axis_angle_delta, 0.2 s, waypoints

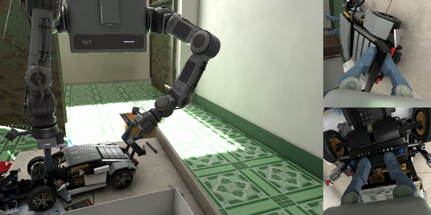R 375 -230 309, 0 -2 -100, -99 -15 0, 24. L 280 14 312, 14 -82 -55, -9 54 -83, 3. Base. Camera 1079 -126 677, -91 31 -29, 32 95 1

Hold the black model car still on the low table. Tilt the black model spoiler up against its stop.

right position: 0.0 0.1 -0.4; rotation: 0.32 -0.94 -0.07 0.2; gripper: 2.3
left position: 0.0 -0.1 0.0; rotation: 0.99 0.17 -0.04 12.4; gripper: 0.0
base: 0.0 0.0 0.0
